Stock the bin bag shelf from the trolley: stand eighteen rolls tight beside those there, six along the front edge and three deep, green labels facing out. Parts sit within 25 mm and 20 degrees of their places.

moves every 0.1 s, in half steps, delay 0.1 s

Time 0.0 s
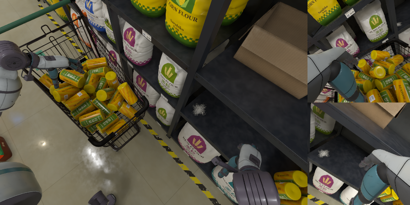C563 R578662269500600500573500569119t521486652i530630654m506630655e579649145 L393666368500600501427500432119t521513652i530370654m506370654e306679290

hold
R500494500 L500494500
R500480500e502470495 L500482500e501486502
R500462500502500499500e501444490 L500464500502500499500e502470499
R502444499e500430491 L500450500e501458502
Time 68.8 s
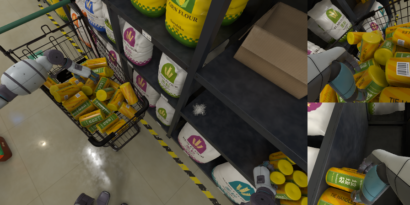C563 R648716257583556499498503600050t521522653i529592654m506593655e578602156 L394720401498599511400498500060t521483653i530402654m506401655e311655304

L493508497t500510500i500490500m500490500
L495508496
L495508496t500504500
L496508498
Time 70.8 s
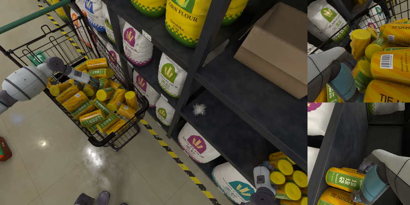C563 R648716257583556499498503600050t521522653i529592654m506593655e578602156 L391730396501599511400500502082t521494653i529390655m506391655e310659300

L500514496
Li501499500
hold
Li502499499
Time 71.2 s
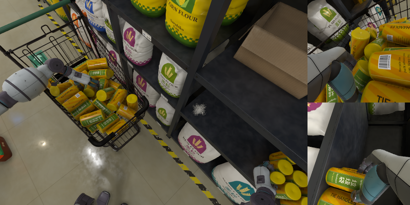C563 R648716257583556499498503600050t521522653i529592654m506593655e578602156 L390731396501599511400500502083t521493653i529390655m506391655e309659299

hold
hold
hold
hold
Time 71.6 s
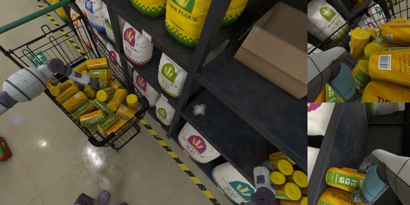C563 R648716257583556499498503600050t521522653i529592654m506593655e578602156 L390731396500599511400500502083t521494653i530390654m506391655e310659299

hold
hold
Li500500501
hold
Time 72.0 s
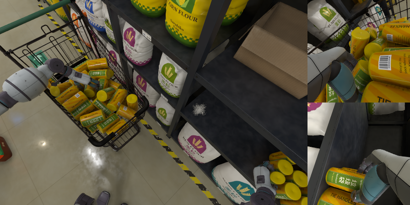C563 R648716257583556499498503600050t521522653i529592654m506593655e578602156 L390731396500599511400500502083t521494653i531390654m506391655e310659299

hold
Rt504524495m500492498
hold
hold
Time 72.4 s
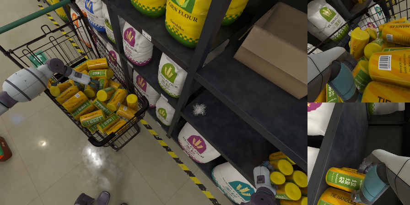C563 R648716257583556499498503600050t521522653i529592654m505593655e578602156 L390731396500599511400500502082t521494653i530390655m506391655e310659300

Li500500499
hold
hold
hold
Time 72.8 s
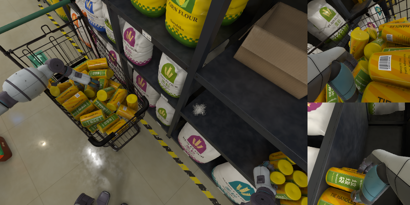C563 R648716257583556499498503600050t521522653i529592654m505593655e578602156 L391731396500599511400500502082t521494653i530391654m506391655e310659300

Li500499500
hold
hold
Rt502512498i500492499m500496499 Lt500498500i500502501m500503500
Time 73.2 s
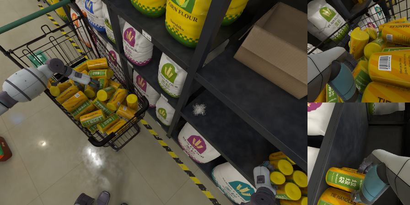C563 R648716257583556499498503600050t521522653i529592654m505593655e578602156 L390731396500599511400500502082t521494653i530391654m506391655e310659300

Rt499500500i500499500m500499500 Lt500496500m500505500
Rt500499500i500501500m500501500
Lt500496500i500501500m500505500
Rt501501500i500501500m500501500 Lt500496500i500499500m500505500
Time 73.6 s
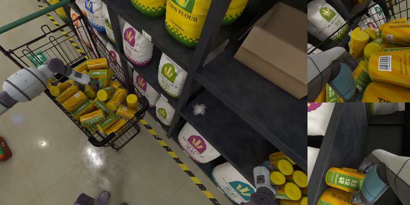C563 R648716257583556499498503600056t521518653i529595655m505594655e578602156 L391731396500599511400500502076t522490653i530391655m506396655e310659300

Rt501501500m500501500 Lm500505500
Rt501497500i500504500m500505500 Lt500496500m500501500
Rt501494500i500508500m501509499 Lt500496500
Rt500490500i500512500m501513499
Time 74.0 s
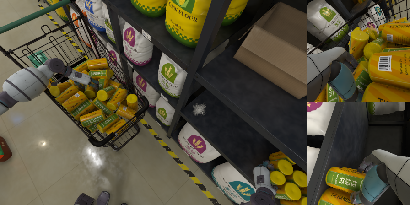C563 R648717257583556499498503600061t521516653i529598655m505598655e578602156 L391731396500599511400500502071t522486653i530391655m506398655e310659300

Rt500491500i500511500 Lt500497500
Rt500495500i500505500m500505500 Lt500497500
Lt500497500
Rm500499500 Lt500497500
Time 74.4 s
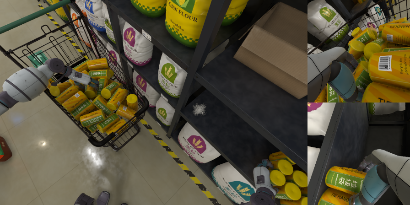C563 R648717257583556499498504600081t522508653i529609655m506609654e578602156 L391731396500599511400500502068t522483653i530390655m506398655e310659300

Lt500497500
hold
Lt499502500
Lt500494499i500506500m500504499
